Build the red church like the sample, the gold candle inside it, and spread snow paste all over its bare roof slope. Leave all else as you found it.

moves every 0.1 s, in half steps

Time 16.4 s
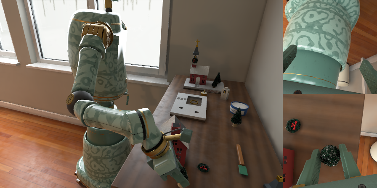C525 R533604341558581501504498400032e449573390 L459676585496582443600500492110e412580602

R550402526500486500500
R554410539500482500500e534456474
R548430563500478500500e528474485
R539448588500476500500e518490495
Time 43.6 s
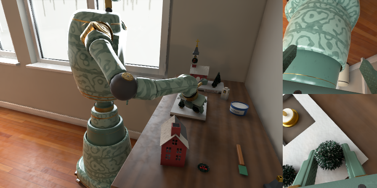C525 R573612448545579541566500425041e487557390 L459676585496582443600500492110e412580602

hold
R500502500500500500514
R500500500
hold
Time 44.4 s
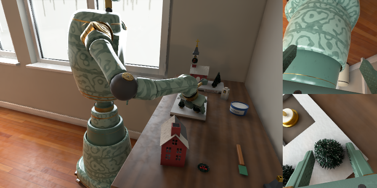C525 R573612448545579541567500425055e487557390 L459676585496582443600500492110e412580602

hold
hold
hold
hold
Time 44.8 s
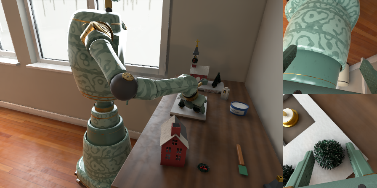C525 R573612448545579541567500425055e487557390 L459676585495582443600500492110e412580602

hold
hold
hold
hold
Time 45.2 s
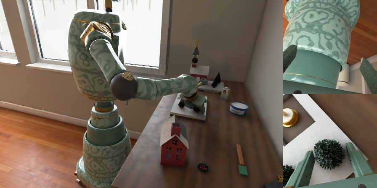C525 R573612448545579541566500425055e487557390 L459676585495582443600500492110e412580602

hold
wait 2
R497496499
R493478495
R489454488
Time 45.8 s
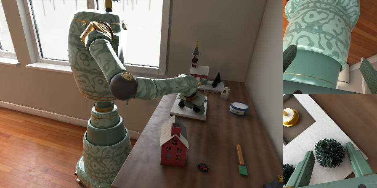C525 R572611447545579541566500425055e486556389 L459676585495582443600500492110e412580602

R483428480
R475414470
R469410458496506502500
R466412448496514505500
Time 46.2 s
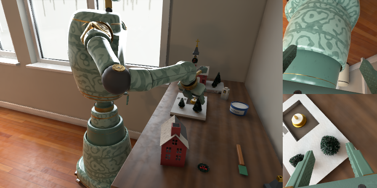C525 R568594441546580539565500424055e481547383 L459676585495582443600500492110e412580602

R463420438497522506500
R461426430497524506500
R458436423495524507500
R455444417495526507500
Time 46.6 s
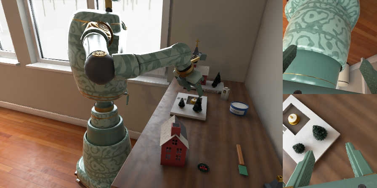C525 R559579427548582529552500414055e470537377 L459676585496582443600500492110e412580602

R449460411496530509500
R448470405496532509497
R446484404495532512500
R445492402495532512500
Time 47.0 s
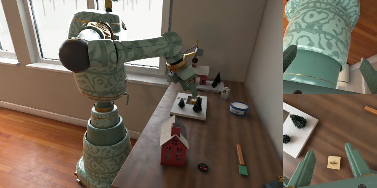C525 R548572408548586516532500405052e455527375 L459676585496582443600500492110e412580602

R444498401497534511500
R445500402497534511500
R445500402497532511500
R444502405497532511500e451472510
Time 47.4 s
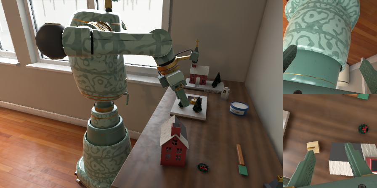C525 R536571388544590503508499400052e442518376 L459676585496582443600500492110e412580602

R447502410498530510500e455478510
R453500418498528510500e466482509
R464500440499520507500
R475498461498512505500
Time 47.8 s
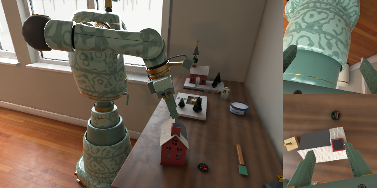C525 R526572372538592495489499401052e434514378 L459676585496582443600500492110e412580602

R488498481499506503500
hold
hold
hold
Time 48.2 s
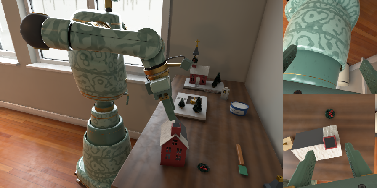C525 R525572369537593493486498401052e433513378 L459676585496582443600500492110e412580602

R507520501
R512540498500502500497
R516550496
R515548499500502500497
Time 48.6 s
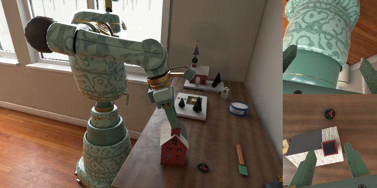C525 R527580369537593493486498401047e436515377 L459676585495582443600500492110e412580602

R509542500500500500497
R506532499499500498497
R502518499499500498497
R500506500500500500497
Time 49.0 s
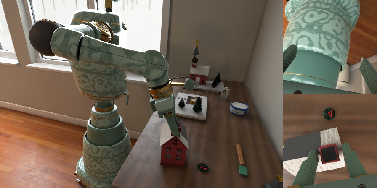C525 R528585368537593493485498401041e439517376 L459676585495582443600500492110e412580602

hold
hold
R500500500500500500493
hold
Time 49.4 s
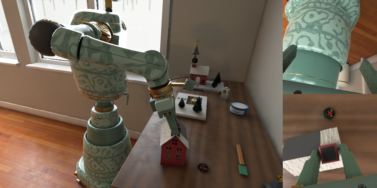C525 R528586368537593493485498401035e439517376 L459676585495582443600500492110e412580602

R500500500500500500493
hold
R500498500500500500493
hold
R500498500500500500493
hold
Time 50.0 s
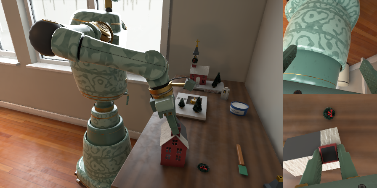C525 R528586368537593493485498401027e439517376 L459676585496582443600500492110e412580602

hold
hold
hold
R499498503
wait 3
R501474502
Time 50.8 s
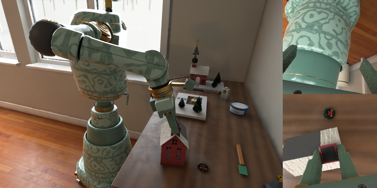C525 R528586369537593493485498401027e439517376 L459676585495582443600500492110e412580602

R501450506500498500500
R501440515500488500500
R502442526499478498500
R504448534501470497500
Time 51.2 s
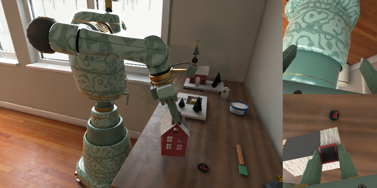C525 R529575372537593495493498400027e437515377 L459676585496582443600500492110e412580602

R504456538502464499500
R506462542500462500500
R505466545500462500500
R505474545500464500500e512512496
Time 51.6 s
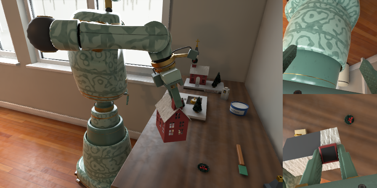C525 R530568379537593504516498401027e438515377 L459676585495582443600500492110e412580602

R504480543500464500500
R505484540502462499500
R502490539503462501500
R502494539501464502500
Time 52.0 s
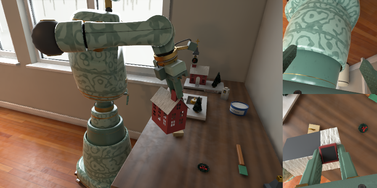C525 R531564389534593515545498411027e441517376 L459676585495582443600500492110e413580602

R503496541500464500500
R503498541500462500500
R502498542502462499500
R501498540502464499500
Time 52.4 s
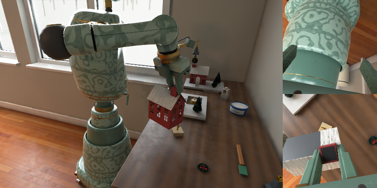C525 R532563397528593523567498426027e446520375 L459676585495582443600500492110e412580602

R501500540500464500500
R502500539500464500500
R503498541501462502500
R502498539501462502500
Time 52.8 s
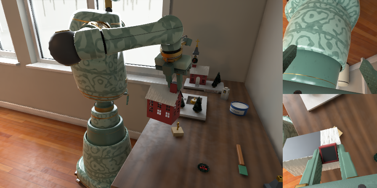C525 R532564406520593530585499447027e452524375 L459676585495582443600500492110e412580602

R502498539500464500500
R501498538502466499500
R501498533502470499500
R500498522500478500500
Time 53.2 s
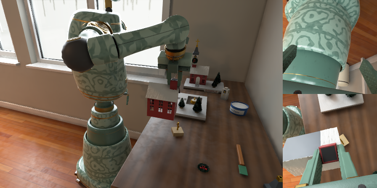C525 R533564413512593535595499469027e459528375 L459676585495582443600500492110e412580602

R500498513500488500500
R499498507501494502500
hold
hold
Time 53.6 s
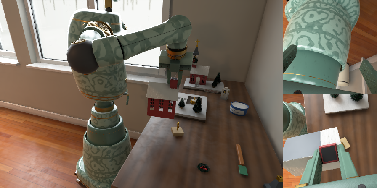C525 R533564415510593535597499475027e461529375 L459676585495582443600500492110e412580602

hold
B502500500
B507499500
R500500500 B514497499
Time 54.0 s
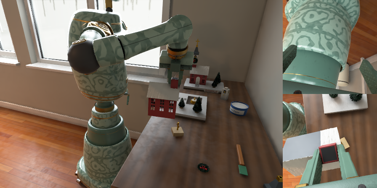C525 R535563415510593535597499475027e462529375 L460676585496582443600500492110e414580602

B521495499
B527495499
B532494499
B534493499
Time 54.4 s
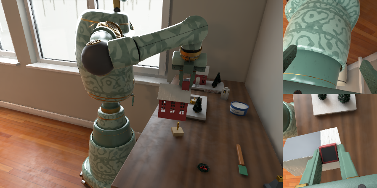C525 R546564411510593535597499475027e472529372 L472676581495582443600500492110e424580599

B534493499
B533494499
B530494499
B525495499
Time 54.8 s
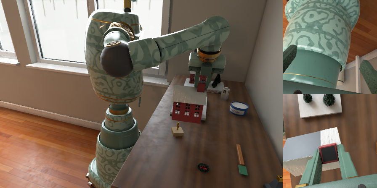C525 R559564407510593535597499475027e485529368 L486676577495582443600500492110e438580596

B519496499
B512498499
hold
hold
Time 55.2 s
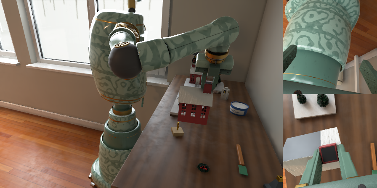C525 R563564406510593535597500474027e490529367 L490676576495582443600500491110e444580594

hold
hold
hold
hold
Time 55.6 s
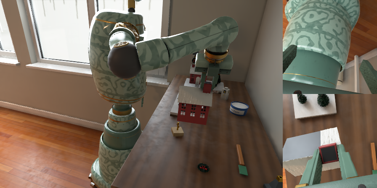C525 R563564406510593535597499474027e490529367 L490676576495582443600500491110e443580594

hold
R503480514500494500500
R507460530500486500500
R514444549500476500500
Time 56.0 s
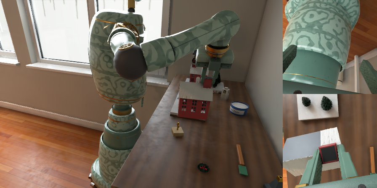C525 R563559410507593535598499481027e494530367 L490676576495582443600500491110e443580594

R518436565500470500500
R518442574500466500500
R518454574500464500500
R516470570503464501500
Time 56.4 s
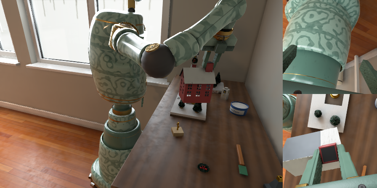C525 R568548425498593536600500506027e512531372 L490676576495582443600500491110e443580594

R517480568503464501500
R518490569502462499500
R517496572500462500500
R517498572500464500500
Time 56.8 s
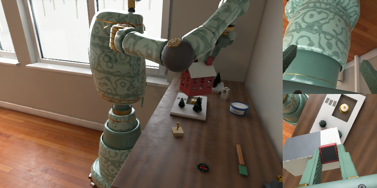C525 R571547438489593535596500529027e526529380 L490676576495582443600500491110e443580594

R519498571500464500500
R519498571502464499500
R516500570502464499500
R516500570500464500500
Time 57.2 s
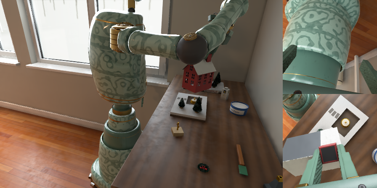C525 R576547454479593531583500556027e539526391 L490676576495582443600500491110e443580594

R518500569500464500500e551486564
R519504567500464500500e548490565
R518512565502464499500
R516520561500464500500
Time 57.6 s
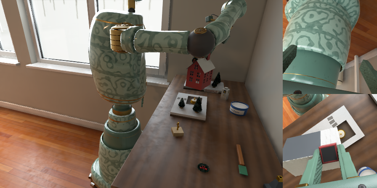C525 R580549468472593524565500576027e549523404 L490676576495582443600500491110e443580594

R515528560500464500500
R518544565500466500500
R519560567502470499500
R515570560500474500500
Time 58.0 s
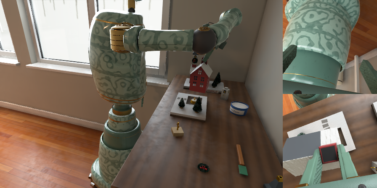C525 R584559482467593517545500589027e556523418 L490676576495582443600500491110e443580594

R511570548500478500500
R508554532500484500500
R506536520502490499500
R504516507
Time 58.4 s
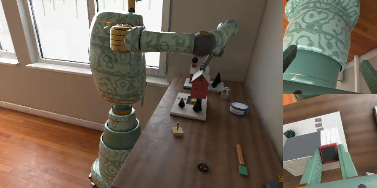C525 R586570488465593513535499594027e558528427 L490676576495582443600500491110e443580594

hold
hold
R497498499
hold
R498502501498500501500
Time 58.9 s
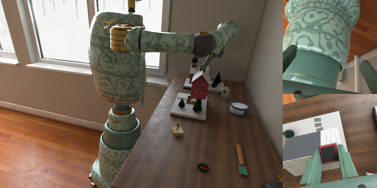C525 R586570488466593514535499594027e558528427 L490676576495582443600500491110e443580594

R494512505496500505500
R487524509495500507500
R487530509497500508500e499526512
R489530506498500505500
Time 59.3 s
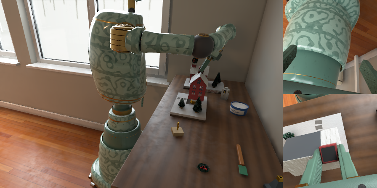C525 R584574489462592511535503594027e558531429 L490676576495582443600500491110e443580594

R495526503499500503500
R496522502
R498512501
hold
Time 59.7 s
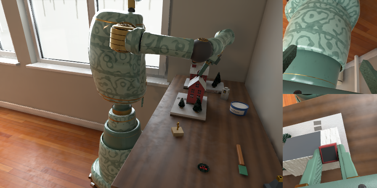C525 R583579490461591511535504594027e558534430 L490676576495582443600500491110e443580594

hold
R500498500
R500502500
R500506500
R500506500501500502500
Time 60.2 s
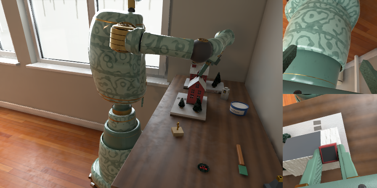C525 R584580490461591511535504594027e558535430 L490676576495582443600500491110e443579594

R500504500
R503502501
R504500503
R501500502499500498500
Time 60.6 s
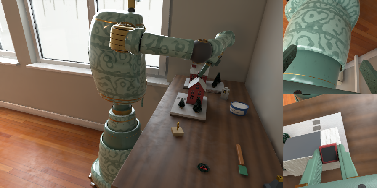C525 R584581490460591511535504594027e558535431 L490676576495582443600500491110e443579594

R497502499500500496500
R494504497503500494500
R494506497503500494500
R492506497502500495500
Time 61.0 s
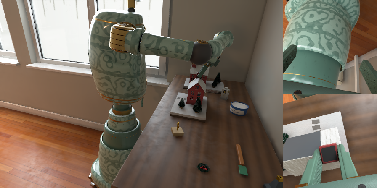C525 R583582490463592512535501594027e557536428 L490676576495582443600500491110e443579594

R492506497502500495500
R492506497
R495506498
R497506499
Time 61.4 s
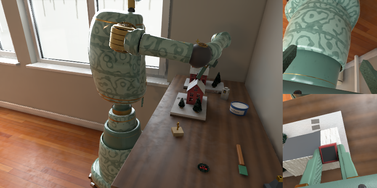C525 R582584489465593513535500594027e557538426 L490676576495582443600500491110e443580594

hold
hold
hold
R500502500500500500514
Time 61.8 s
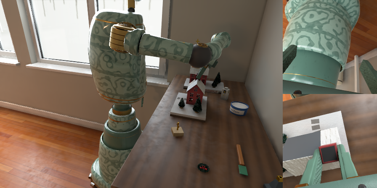C525 R582584489466593513535500594027e557538426 L490676576495582443600500491110e443579594

R500500500
hold
hold
R498498501
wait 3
